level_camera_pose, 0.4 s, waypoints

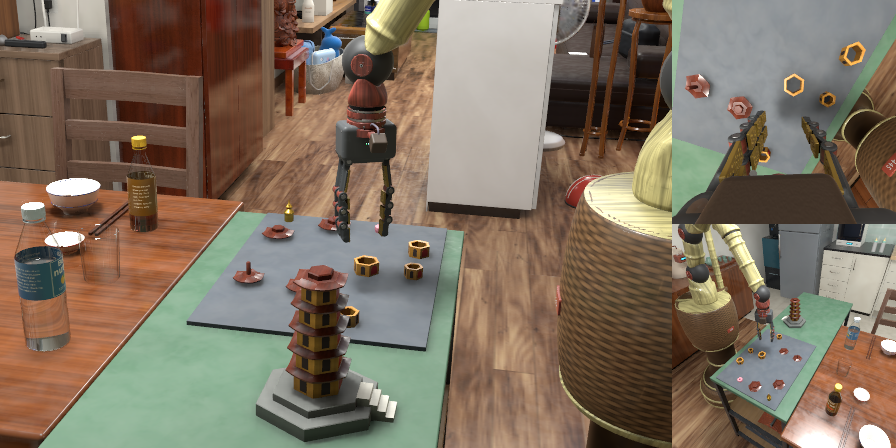R 58 528 1343, 1 100 -2, 97 -1 25, 57. Base. Camera 649, 1 37 93, 100 -2 0
R515632586501600498597499525057 B500500500

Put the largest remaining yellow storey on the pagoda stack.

R517642601501600499598499518057
